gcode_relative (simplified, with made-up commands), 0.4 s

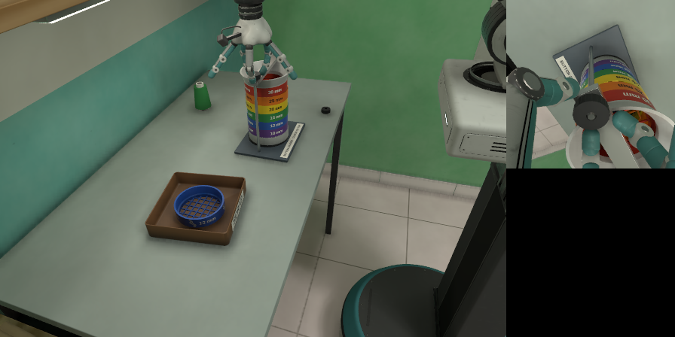R 633 -10 272, 0 0 -100, 16 -99 0, 43, tips 0 -30 147, 110 -36 132, 18 24 146, -17 24 147, -109 -35 133. Camera 317 868 671, 29 -74 -61, -95 -32 -6

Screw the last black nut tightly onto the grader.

G91 G1 X-0.7 Y-0.1 Z3.5 A0.0 B0.0 C0.0 S43.9
M100 (index) 1.0 -0.8 -1.1
M100 (little) -1.1 0.1 -0.3
